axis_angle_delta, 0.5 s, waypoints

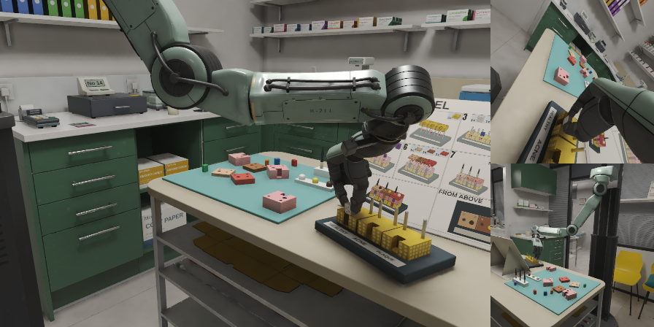R 436 -369 77, 20 -3 -98, 43 90 7, 4, tips 20 40 149, 21 71 150, 8 54 75, -13 52 67. Base. Camera -218 -681 347, 71 65 -27, 67 -74 1

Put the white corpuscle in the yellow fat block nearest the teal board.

position: 0.2 -0.2 -0.4; rotation: 0.47 0.88 0.01 8.4; gripper: 0.0; thumb: 0.1 1.2 -0.4; index: 0.2 -1.2 -0.4; middle: 0.0 0.0 0.0; ring: 0.0 0.0 0.0
base: 0.0 0.0 0.0
